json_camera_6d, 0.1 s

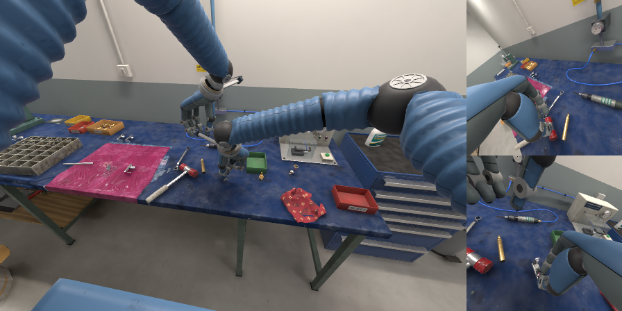R -35 84 815, -22 80 56, 52 -39 76, 2, tips 26 55 198, 29 94 200, 11 72 101, -18 69 90. L -145 -120 801, 0 81 59, 83 33 -45, 24, tips 26 -50 198, 37 -100 200, 8 -100 200, -22 -100 194. Camera 640, 0 -80 -59
{"right": {"position": [-0.035, 0.084, 0.815], "rotation": [-0.824, -0.461, 0.329, 0.520, -0.387, 0.761], "gripper": 0.002, "thumb": [0.026, 0.055, 0.198], "index": [0.029, 0.094, 0.200], "middle": [0.011, 0.072, 0.101], "ring": [-0.018, 0.069, 0.090]}, "left": {"position": [-0.145, -0.120, 0.801], "rotation": [0.561, -0.489, 0.668, 0.828, 0.333, -0.451], "gripper": 0.024, "thumb": [0.026, -0.050, 0.198], "index": [0.037, -0.100, 0.200], "middle": [0.008, -0.100, 0.200], "ring": [-0.022, -0.100, 0.194]}}

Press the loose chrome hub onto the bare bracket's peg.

{"right": {"position": [-0.039, 0.090, 0.821], "rotation": [-0.896, -0.296, 0.330, 0.440, -0.502, 0.745], "gripper": 0.000, "thumb": [0.030, 0.075, 0.192], "index": [0.033, 0.073, 0.193], "middle": [0.011, 0.072, 0.101], "ring": [-0.018, 0.069, 0.090]}, "left": {"position": [-0.145, -0.120, 0.801], "rotation": [0.561, -0.489, 0.668, 0.828, 0.333, -0.452], "gripper": 0.025, "thumb": [0.026, -0.049, 0.198], "index": [0.037, -0.100, 0.200], "middle": [0.008, -0.100, 0.200], "ring": [-0.022, -0.100, 0.194]}}
